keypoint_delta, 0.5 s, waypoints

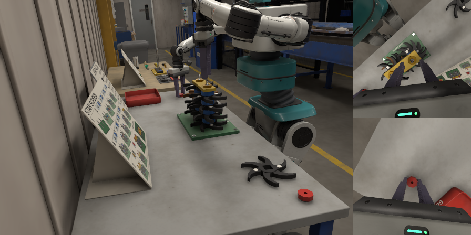R -13 455 1630, 0 100 0, -75 0 -66, 34. L 102 231 1104, 0 100 0, -32 0 -95, 54. Base. Camera 1272, -3 35 94, 100 8 0

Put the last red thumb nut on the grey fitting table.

R500500499492501495508501508 L501542499 B500500500
